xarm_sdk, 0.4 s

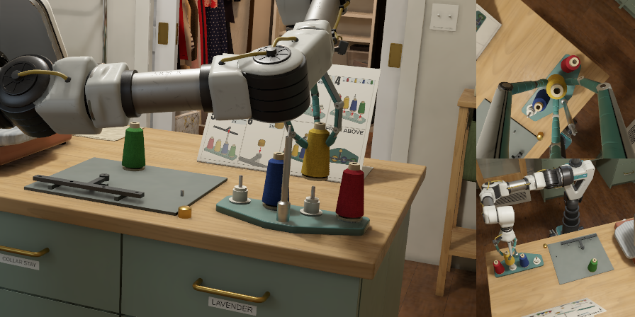R 480 -577 1071, 14 -18 -97, -98 -15 -11, 40, tips 0 -25 199, 24 15 199, -23 14 199. Base. Camera -1027 -906 1414, 92 30 -25, 32 -94 6
arm.set_servo_cartesian([479.6, -577.4, 1071.1, -173.6, -11.6, -82.5])
arm.set_gripper_position(195)
arm.move_thumb(0.0, -24.8, 198.8)
arm.move_index(23.9, 14.7, 199.2)
arm.move_middle(-22.6, 13.8, 199.2)
base.move(0.0, 0.0, 0.0)

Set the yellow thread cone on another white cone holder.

arm.set_servo_cartesian([479.7, -577.0, 1061.1, -173.5, -11.6, -82.5])
arm.set_gripper_position(122)
arm.move_thumb(1.0, -15.6, 196.7)
arm.move_index(8.4, 6.2, 194.3)
arm.move_middle(-9.1, 6.4, 195.2)
base.move(0.0, -0.1, 0.0)
